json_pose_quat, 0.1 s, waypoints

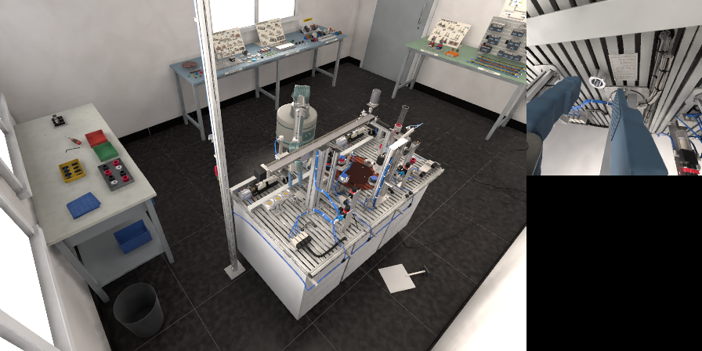R 607 -550 890, 47 -24 -85, 42 91 -3, 51. Base. Camera 1522 -1584 2240, -57 46 -68, 62 78 0
{"arm": {"position": [0.607, -0.550, 0.890], "rotation": [0.265, 0.204, 0.940, -0.072], "gripper": 0.051}, "base": [0.000, 0.000, 0.000]}

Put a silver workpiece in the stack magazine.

{"arm": {"position": [0.623, -0.574, 0.882], "rotation": [0.274, 0.248, 0.926, -0.075]}}
